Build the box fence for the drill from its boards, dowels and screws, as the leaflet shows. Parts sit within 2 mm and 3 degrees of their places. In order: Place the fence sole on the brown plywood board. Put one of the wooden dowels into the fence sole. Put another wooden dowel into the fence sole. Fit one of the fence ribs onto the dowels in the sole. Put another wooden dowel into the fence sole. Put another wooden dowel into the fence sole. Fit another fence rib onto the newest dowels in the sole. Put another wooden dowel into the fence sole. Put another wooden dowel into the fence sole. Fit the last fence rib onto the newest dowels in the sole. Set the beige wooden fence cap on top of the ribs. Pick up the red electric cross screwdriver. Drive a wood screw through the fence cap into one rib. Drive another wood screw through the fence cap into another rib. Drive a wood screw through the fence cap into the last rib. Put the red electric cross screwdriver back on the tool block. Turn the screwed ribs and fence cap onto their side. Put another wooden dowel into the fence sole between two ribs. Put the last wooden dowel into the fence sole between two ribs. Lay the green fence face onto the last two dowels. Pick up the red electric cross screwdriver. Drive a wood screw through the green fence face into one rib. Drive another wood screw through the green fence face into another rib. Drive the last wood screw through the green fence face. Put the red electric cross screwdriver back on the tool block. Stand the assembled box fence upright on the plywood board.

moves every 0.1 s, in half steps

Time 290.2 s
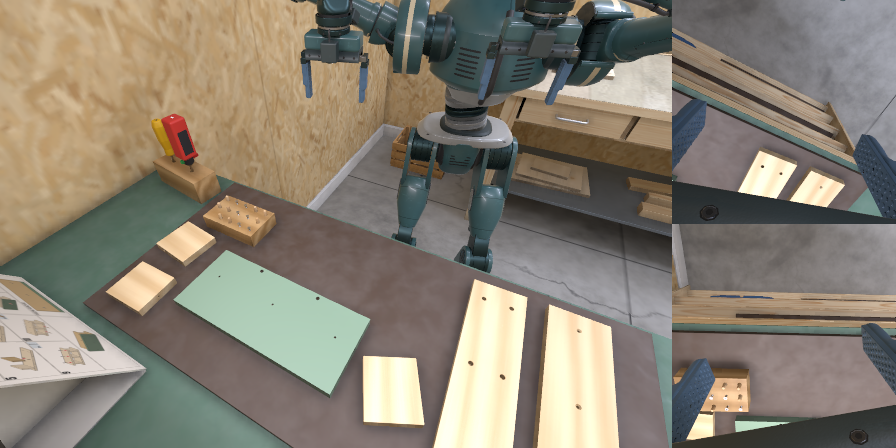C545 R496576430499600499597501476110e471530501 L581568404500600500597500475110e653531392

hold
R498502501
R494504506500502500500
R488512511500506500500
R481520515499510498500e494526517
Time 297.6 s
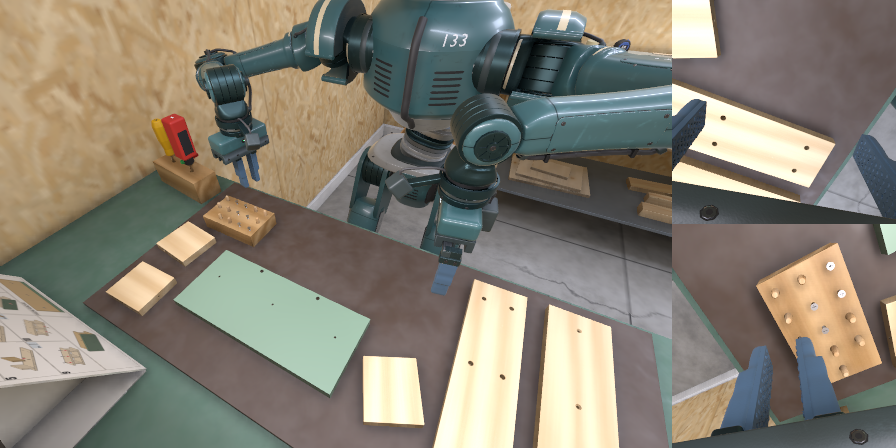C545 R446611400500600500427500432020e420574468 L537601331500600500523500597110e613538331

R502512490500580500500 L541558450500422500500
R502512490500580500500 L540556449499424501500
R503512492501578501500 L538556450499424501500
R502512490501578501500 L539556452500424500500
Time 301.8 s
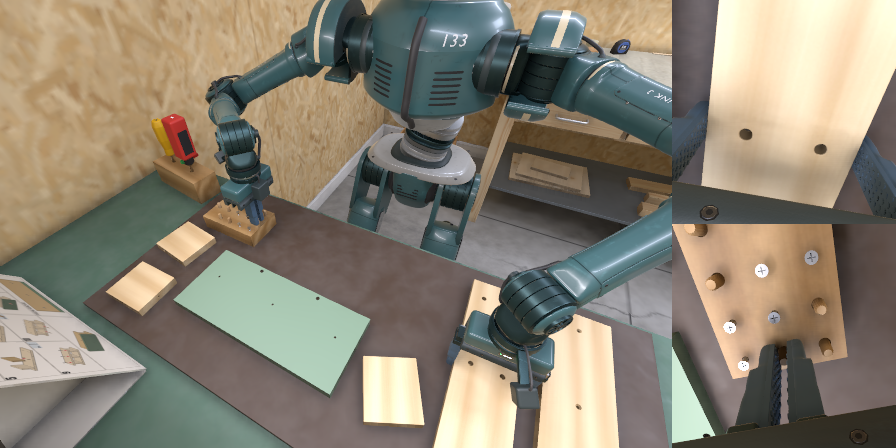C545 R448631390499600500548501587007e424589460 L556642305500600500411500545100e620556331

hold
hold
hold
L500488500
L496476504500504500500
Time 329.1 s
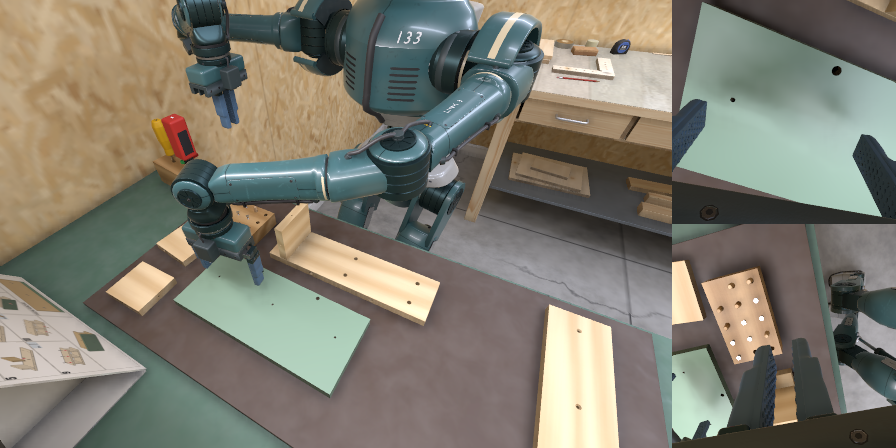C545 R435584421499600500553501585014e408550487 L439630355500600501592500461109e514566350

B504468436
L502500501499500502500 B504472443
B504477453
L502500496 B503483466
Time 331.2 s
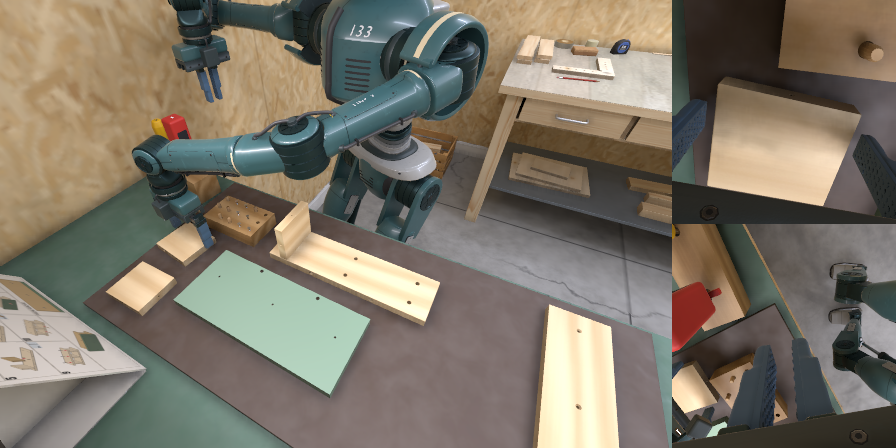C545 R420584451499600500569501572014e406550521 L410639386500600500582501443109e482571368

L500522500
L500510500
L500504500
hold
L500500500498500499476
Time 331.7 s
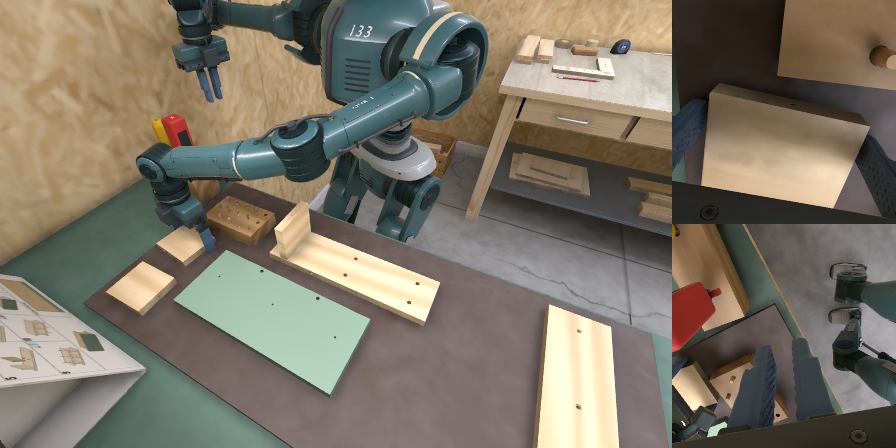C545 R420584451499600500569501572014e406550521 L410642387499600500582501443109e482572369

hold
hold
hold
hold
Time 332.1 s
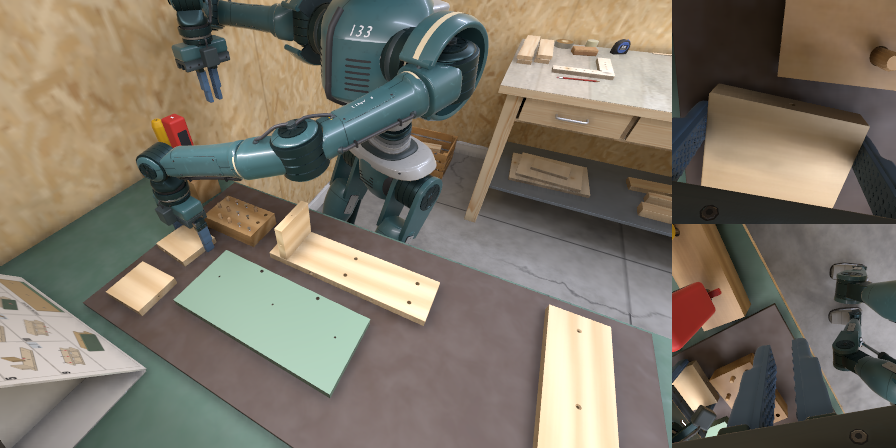C545 R420584451499600500569501572014e406550521 L410642387500600500582500443099e482572369

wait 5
L499498497
hold
hold
hold
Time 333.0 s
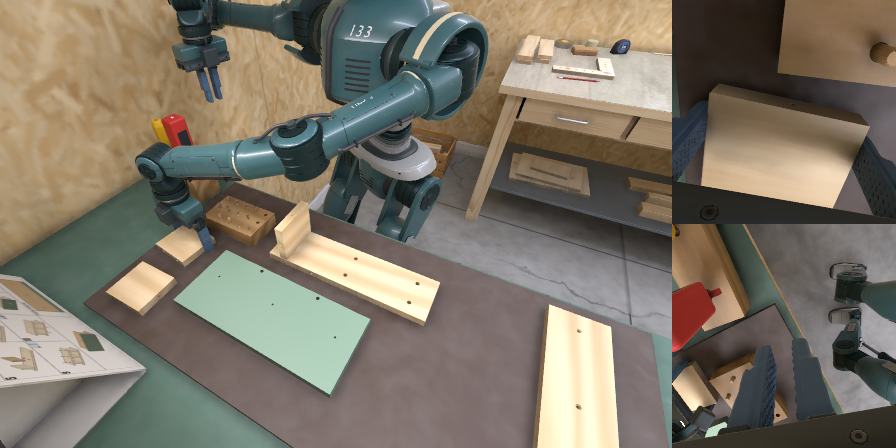C545 R420584451499600500569501572014e406550521 L409642386500600500582500443099e482572369

L500490500
L500478500
L500460500
L499450502
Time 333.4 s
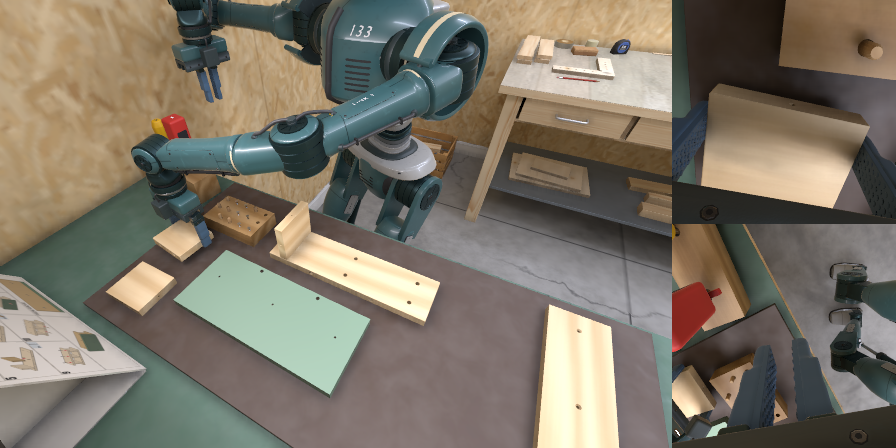C545 R420584451499600500569501572014e406550521 L409636386500600500582500443099e482570368

L500464500
hold
hold
hold
B500502504
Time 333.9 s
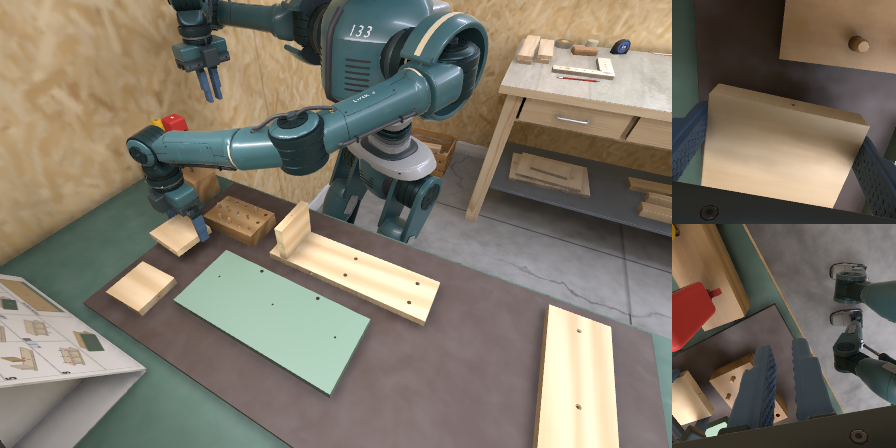C545 R420584451499600500569501572014e406550521 L409633386500600500582500443099e482567367

B499507514
B497514528
L502498496502500501500 B495521542
B494527554
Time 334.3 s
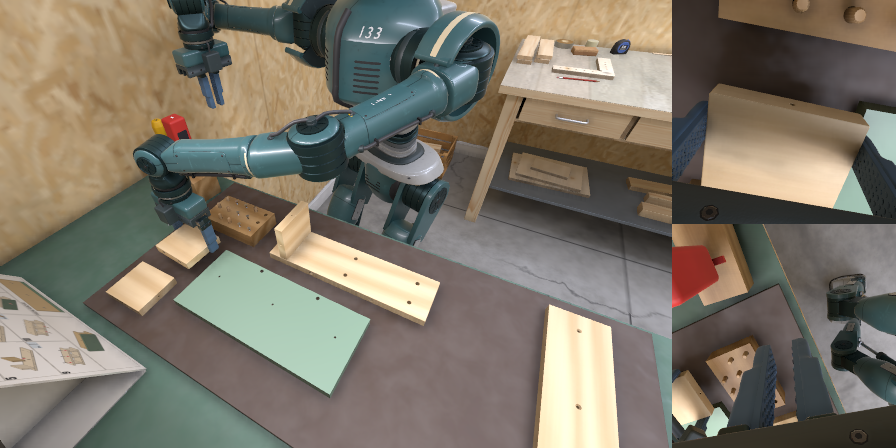C545 R424584440499600499564501577014e406550509 L419633375500600500586500449099e493567361

B493531562
B492533566
B492533566
B492531564
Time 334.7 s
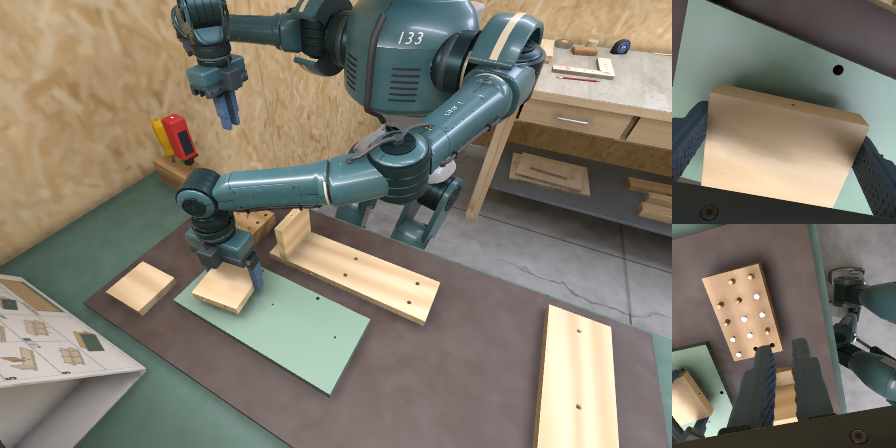C545 R441584412499600500548501588014e410550477 L448633347500600500594500466099e523568348

B493528558
B494523548
B496517535
B498510520
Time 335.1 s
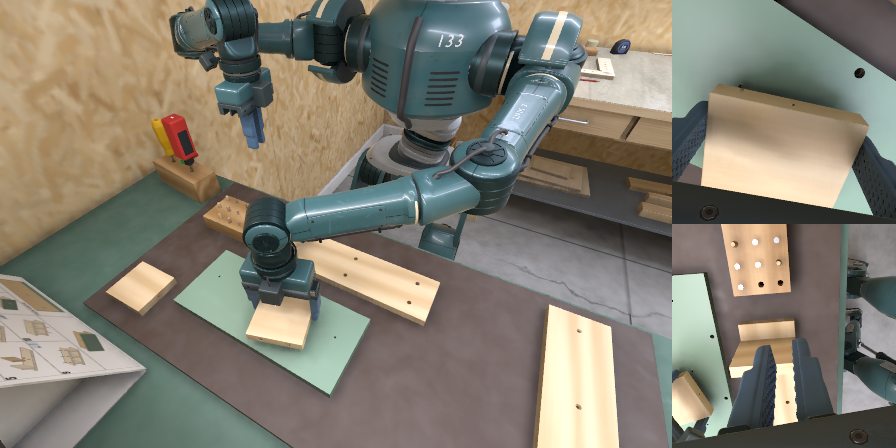C545 R457583394499600500534501594014e416550454 L473633331499600500598501480099e547568342

hold
hold
hold
hold
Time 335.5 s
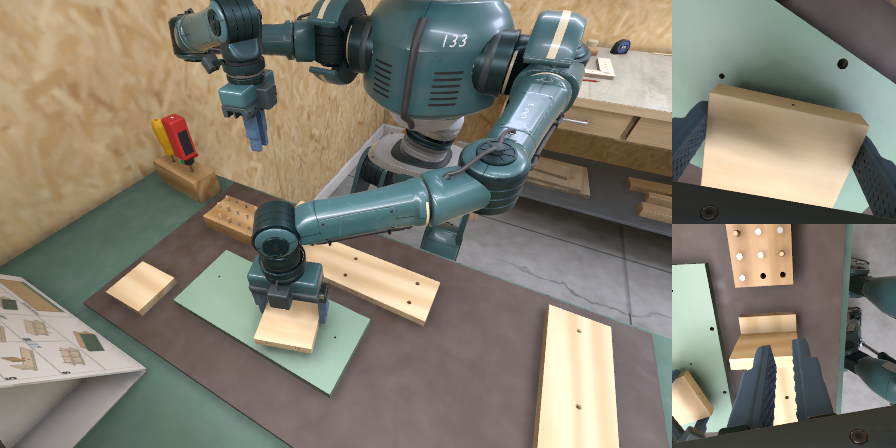C545 R458584393499600499533501594014e417550452 L475633330500600500598500481099e549568342

hold
hold
hold
R494516503500502500506 L500484500
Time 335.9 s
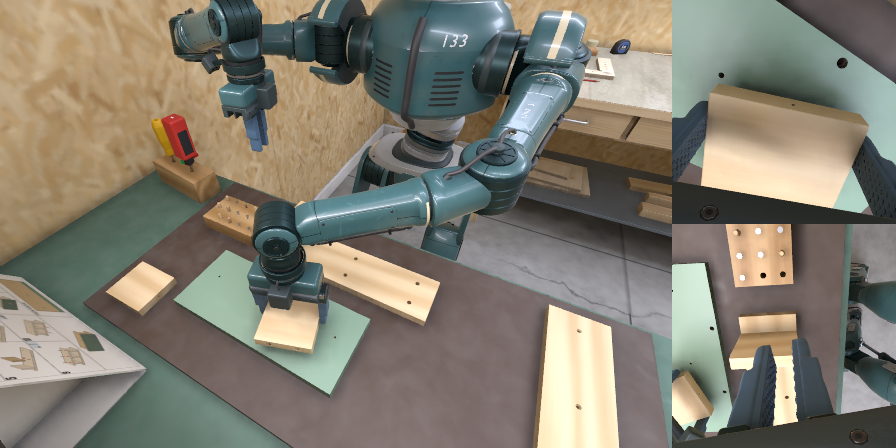C545 R458584393499600499533501594014e417550452 L475633330500600500598500481099e549567342

R489536505500504500500 L501464501501498501500
R478568512500508500500 L510444504508494503500
R470594518500512500500 L521438510517490506500
R465610522500512500500 L536446515529482513500
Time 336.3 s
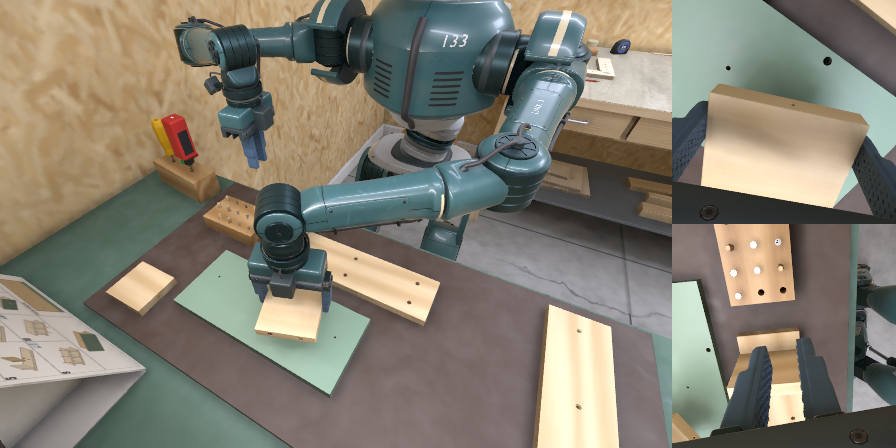C545 R455594395499600500538501593020e417556459 L477625330498600504599503484099e554563338

R463614522500514500500 L550462521539474518500
R468604519500512500500 L562478524549468522500
R471588516500510500500 L567488527555466525500
R478562512500508500500 L571494529559464527500
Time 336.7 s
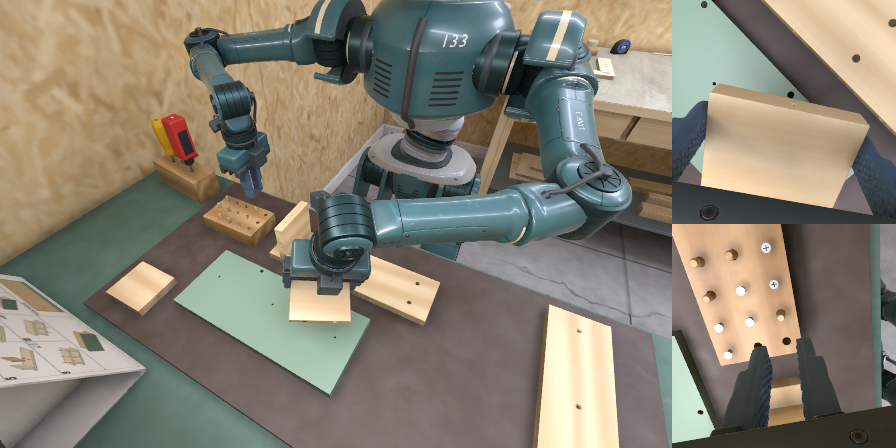C545 R447617399500600500546500589020e417562468 L487617335480593531598518507099e577570330

R487538507 L571494529559462527500
R494518503499502501500 L571492526559462527500
L572490523559462527500
L572488520559462527500
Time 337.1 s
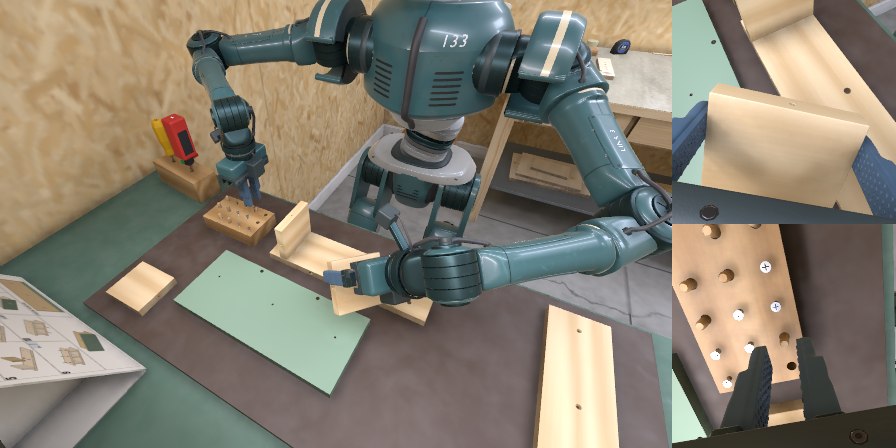C545 R445624400499600500549501587020e418563470 L502615340452567556586527543099e605583332

L570488519559464527500
L572486517559464527500
L572486515557464526500
L566488512550468524500
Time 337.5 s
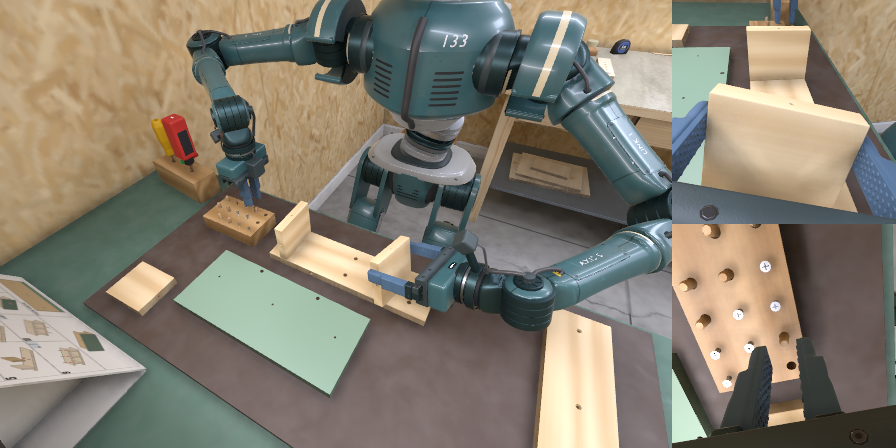C545 R445624400499600500549501587020e418563470 L520612344423525559563514577099e630590345

L555490509543472522500
L538492505532480516500
L523496503520488509500
L510498502
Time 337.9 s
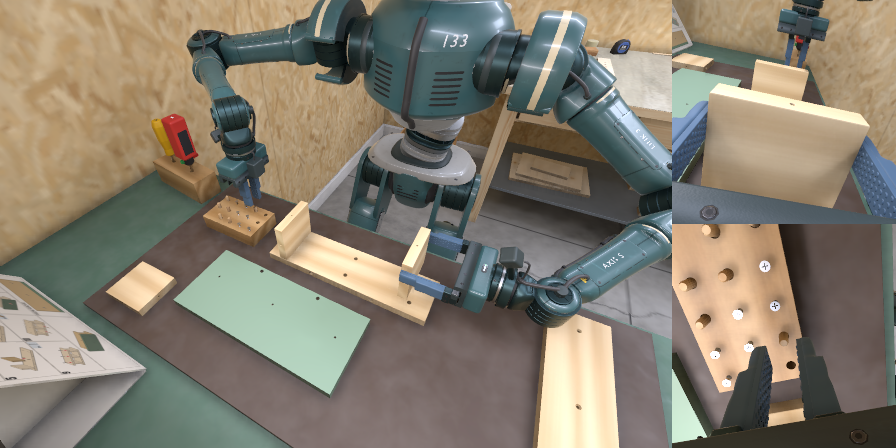C545 R445624400499600500549501587020e418563470 L529610345413502549549501587099e641592354

hold
L500498500501500501500
L499500501
hold
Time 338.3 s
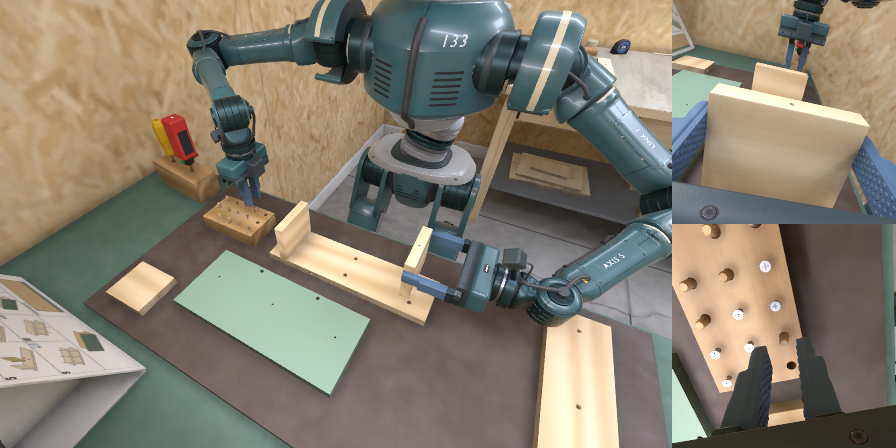C545 R445624400499600500549501587020e418563470 L529610346412501548548500588099e642592355

hold
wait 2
L500500503
hold
L499500501
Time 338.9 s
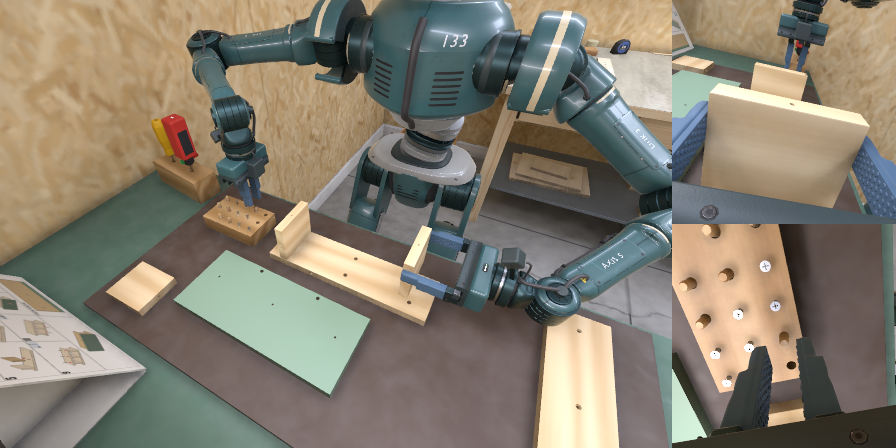C545 R445624400499600500549501587020e418563470 L529610346412500548548500588099e642592355

hold
hold
R500504500
R500510500
R500520500
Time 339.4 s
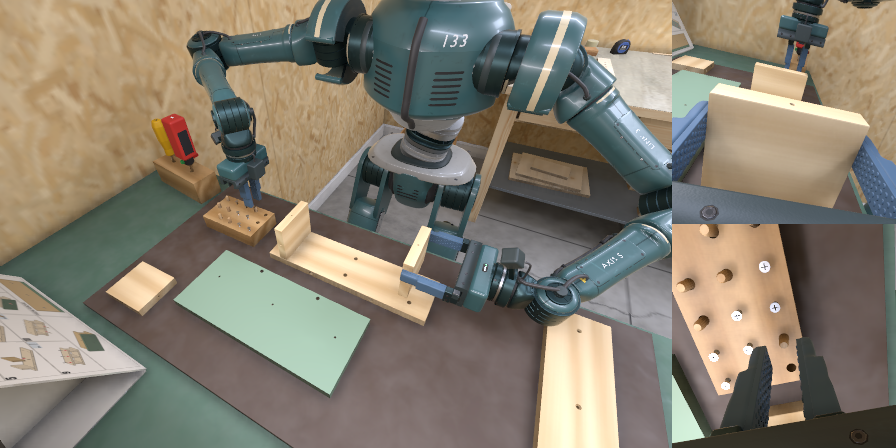C545 R445626400499600500549501587020e418563469 L529610346412501548548500588099e641592355

R500528500
R500528500
R501524501
R500514500
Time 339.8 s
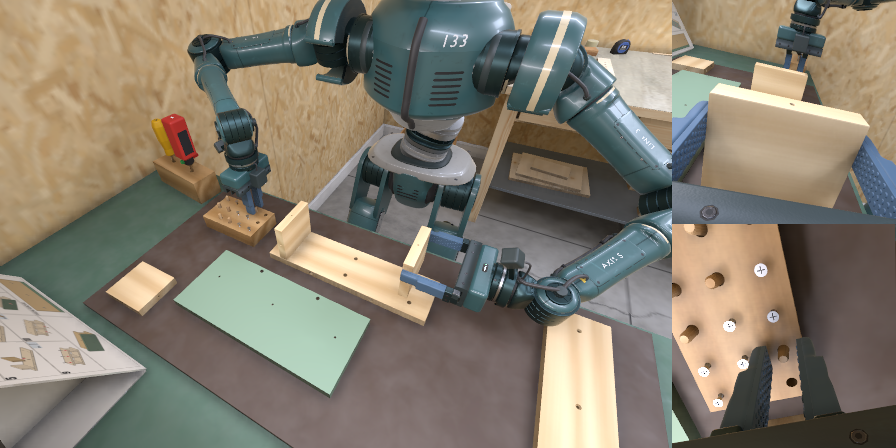C545 R445631400499600500549501587020e418565469 L529610346412501548548500588099e641592355

hold
hold
R501500501500500500480
hold
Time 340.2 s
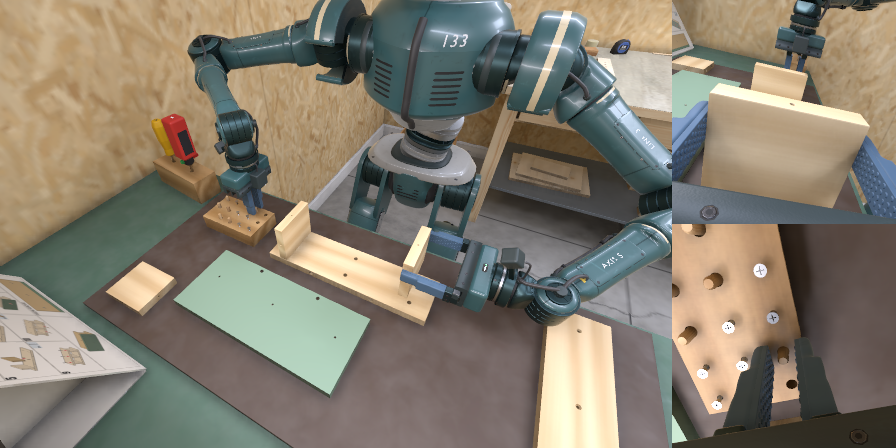C545 R445632400499600500549501587013e418565469 L529610346412501548548500588099e641592355

hold
hold
hold
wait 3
R500494500
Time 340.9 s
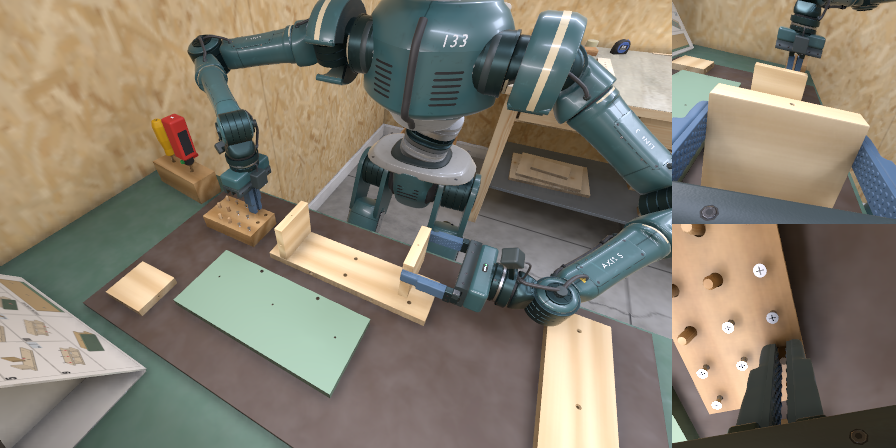C545 R445631400499600500549501587006e418565469 L529610346412501548548500588099e641592355

R500484500
R500472500e499484499
R499462499
R500446497
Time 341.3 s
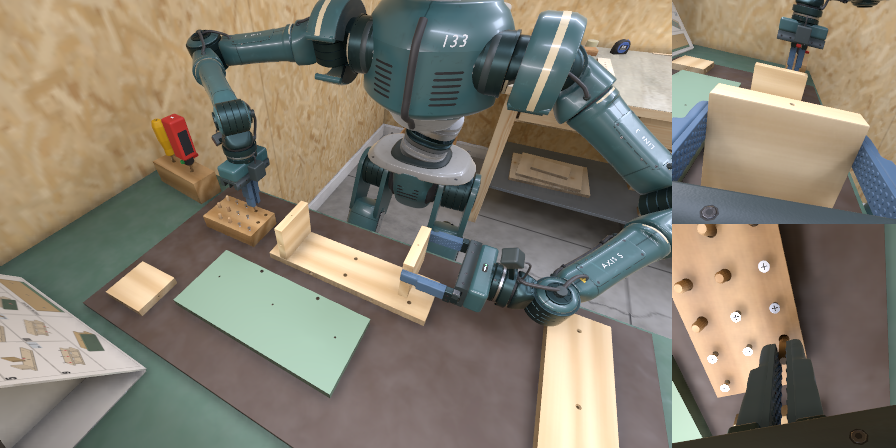C545 R445626400499600500549501587006e418563469 L529610346412501548548500588099e641592355

R504432496
R515424486500498500500
R528426474501494499500
R546442459501490499500
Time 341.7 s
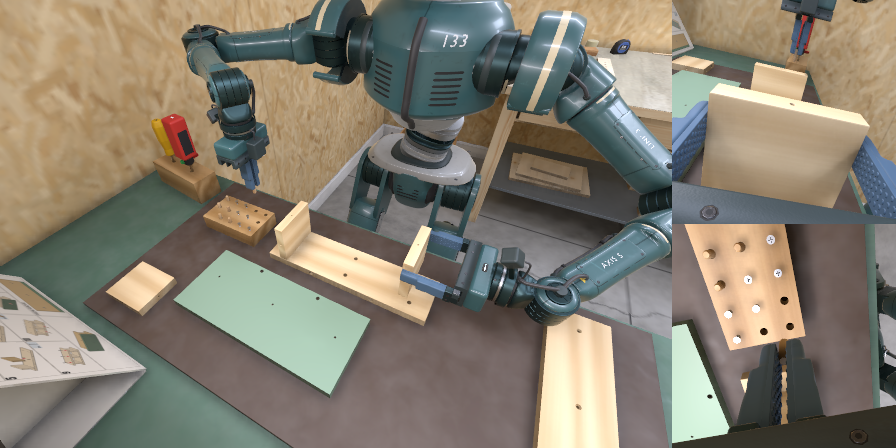C545 R449609396500600500546500589006e417560465 L529610346412501548548500588099e641592355

R564460445500488500500
R580480433500484500500
R590494423500482500500e519500372
R594500419500482500500
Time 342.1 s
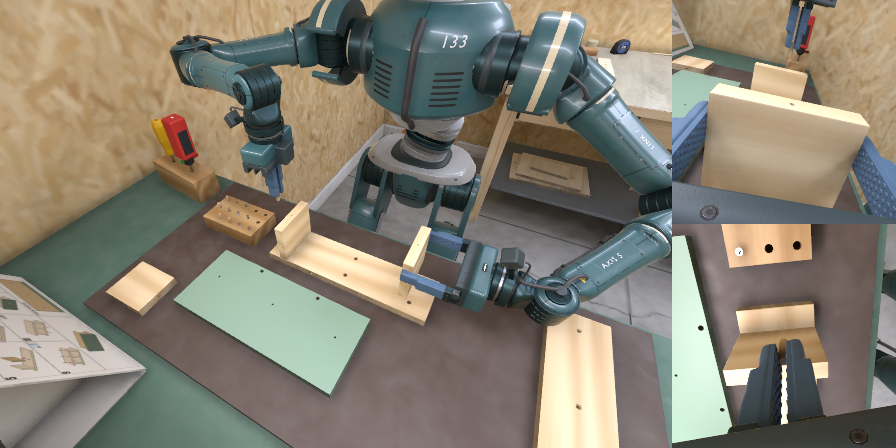C545 R464606384499600500537500593006e419560442 L529610346412501548548500588099e642592355

R594500419499482499500
R594500419499482499500
R591504422499482499500
R585512427499482499500
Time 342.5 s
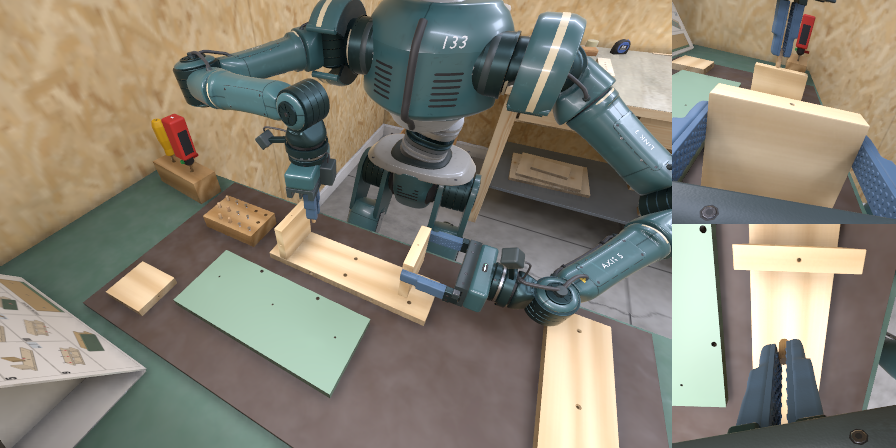C545 R484606366500600501524500597006e430560417 L529610346412501548548500588099e642592355

R578524434499484499500
R559544449497488500500
R542564463497492500500
R523578478499494499500
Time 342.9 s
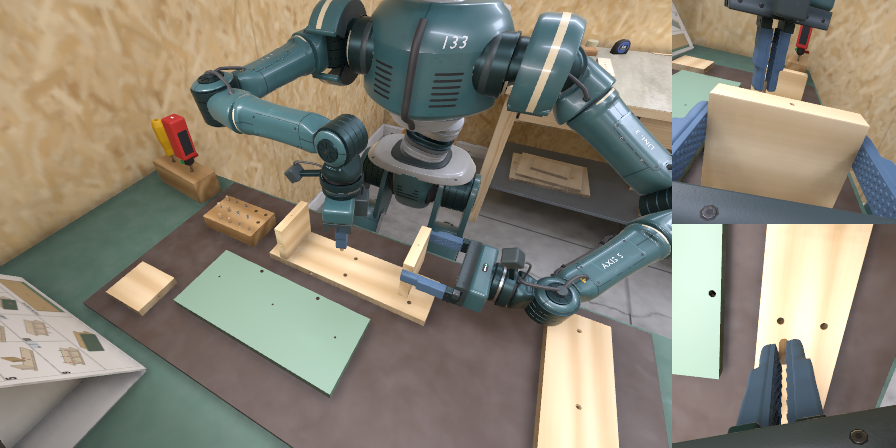C545 R498616354500600500515500599006e441564403 L529610346412501548548500588099e642592355

R510580490
R503562497
R500540500
R500518500
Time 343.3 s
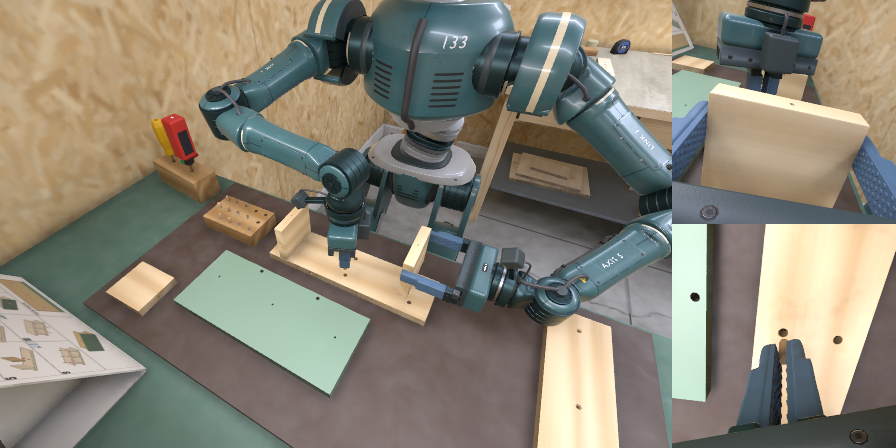C545 R499627354500600500514500599006e443571403 L529610346412501548548500588099e642592355

hold
hold
R500502500
R500506500
R499512499
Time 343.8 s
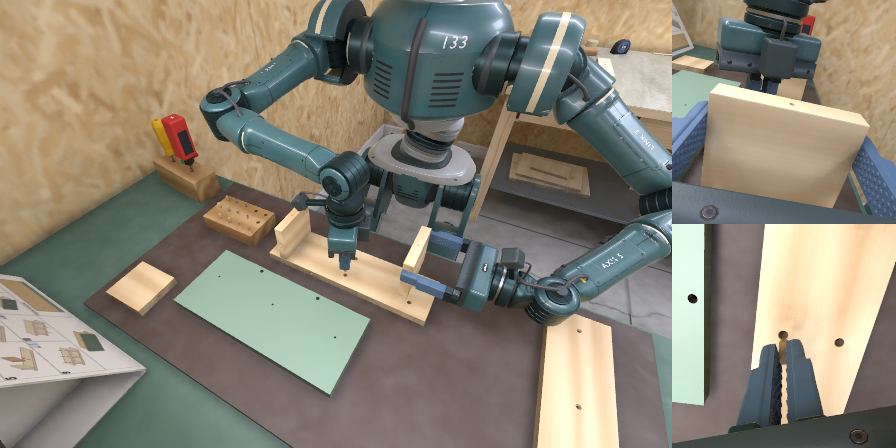C545 R499629354500600500514500599006e443572403 L529610346412501548548500588099e642592355

R499514499500502500500
R500514500
R500514500
R500516500
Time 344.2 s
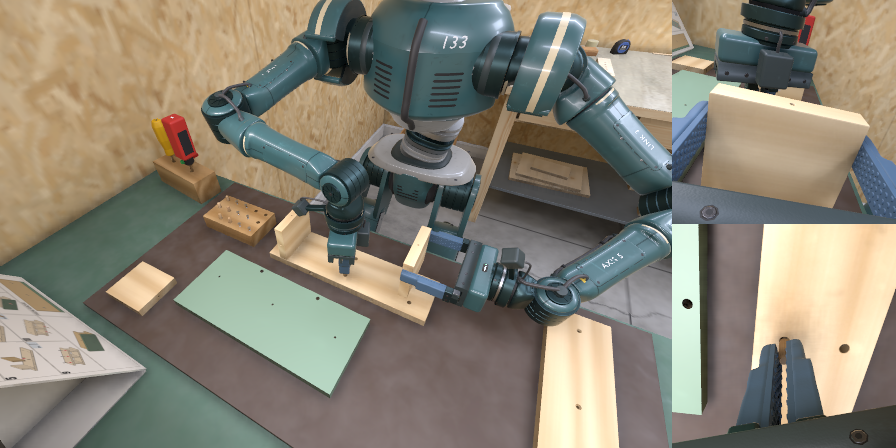C545 R499632353500600500515500599006e443573403 L529610346412501548548500588099e642592355

R500518500500502500500
R501522501
R500528500500502500500
R499530501501502501500
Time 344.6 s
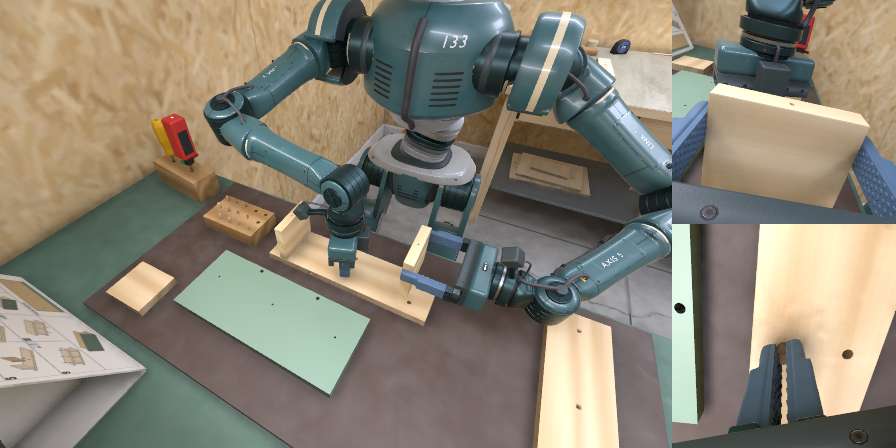C545 R499635353500600499516501599006e444575404 L529610346412501548548500588099e642592355

R499530501
R499528501
hold
hold
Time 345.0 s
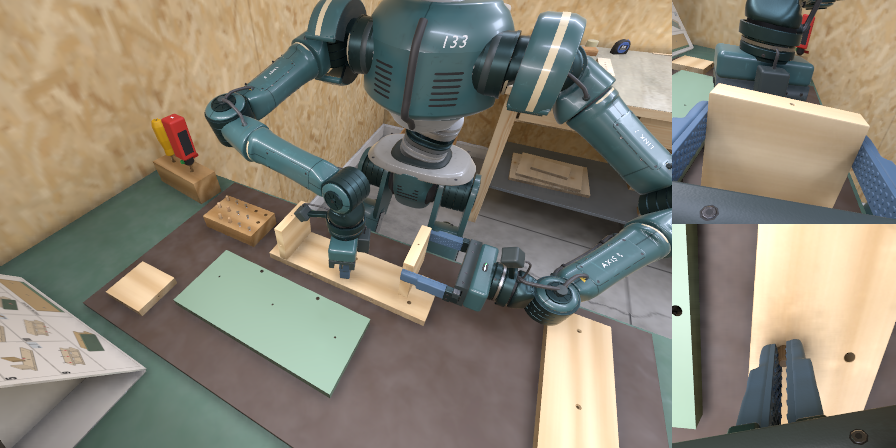C545 R499636353500600500516501599006e444575403 L529610346412501548548500588099e642592355

R499514501500502500514
R499506501
R499494499500500500500
R500492500
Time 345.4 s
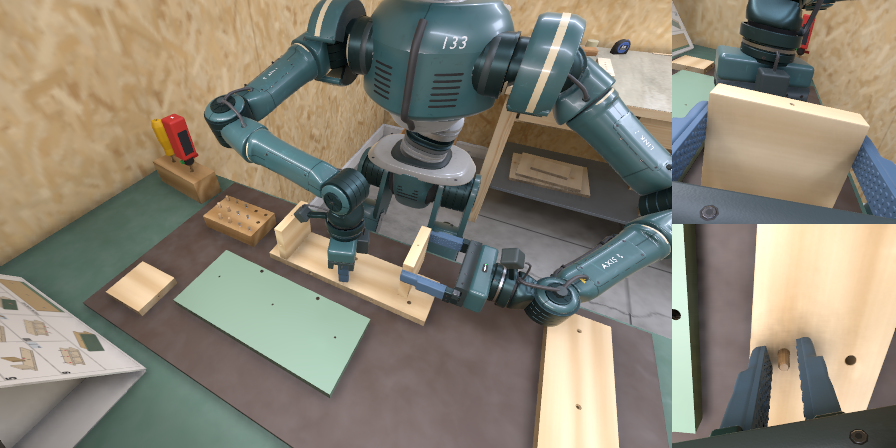C545 R499636353499600500517500599020e444576404 L529610346412501548548500588099e642592355

R501494499
R501490499
R500466500500498500500
R497440500e492462497
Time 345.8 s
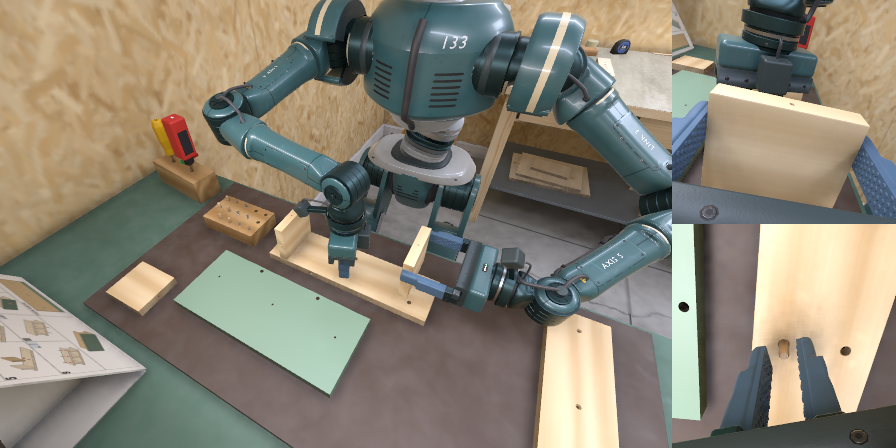C545 R499631353499600500516500599020e444574403 L529610346412501548548500588099e642592355

R491416503
R481408509
R463420522501504499500
R441440531501510499500
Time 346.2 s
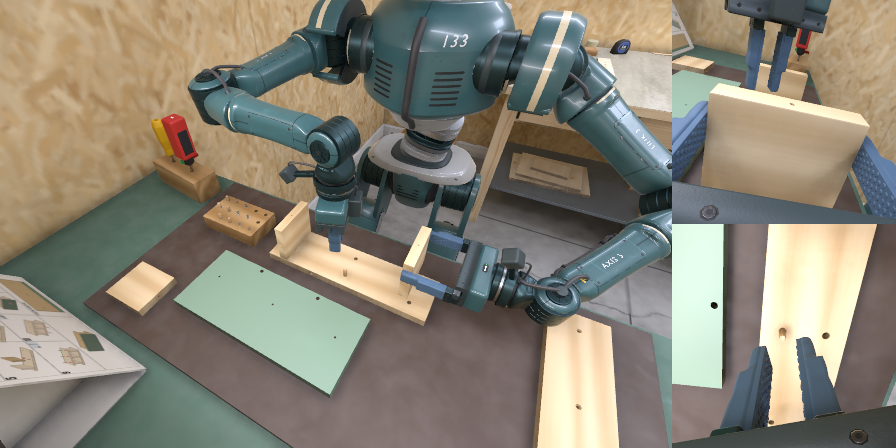C545 R495615356500600500517500599020e439564405 L529610346412500548548500588099e641592355

R418466545500514500500
R402484554500514500500
R392496558501516501500
R389500561501518501500
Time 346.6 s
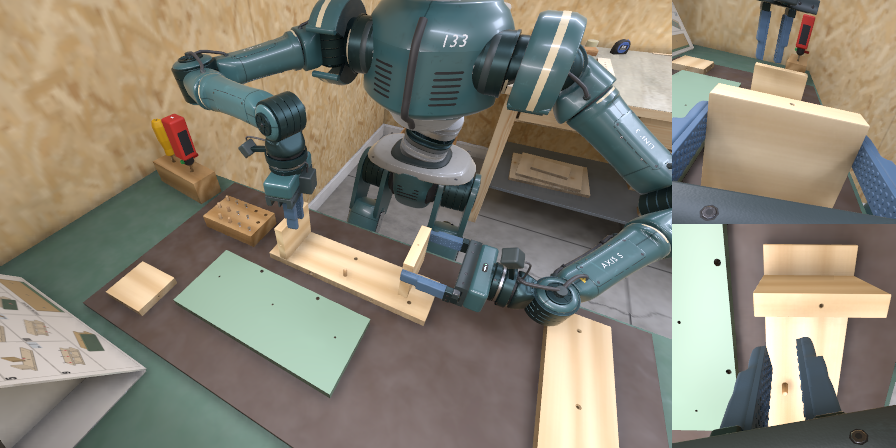C545 R475610366500600499527501596020e426562423 L529610346412501548548500588099e641592355

R388502562500518500500
R388500562500516500500
R389500561501516501500
R391502559503516500500
